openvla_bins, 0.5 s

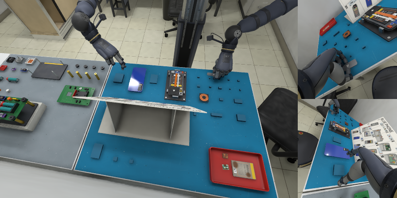R -174 -188 734, 6 49 87, 84 45 -31, 94, tips 15 -8 124, 24 101 126, 6 102 125, -10 40 66, -21 39 60. L 366 -133 802, -2 48 88, 19 -86 48, 8, tips 18 -30 106, 18 -62 108, 7 -43 72, -10 -40 65, -21 -39 58. Base. Camera 649, -5 -49 -87

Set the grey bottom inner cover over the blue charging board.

128 128 128 128 128 128 251 128 128 128 128 128 128 128 128 128 128 128 128 128 128 128 127 120 114 128 128 128 0 128 127 128 128 129 128 128 128 124 128 128 125 129 128 125 128 128 128
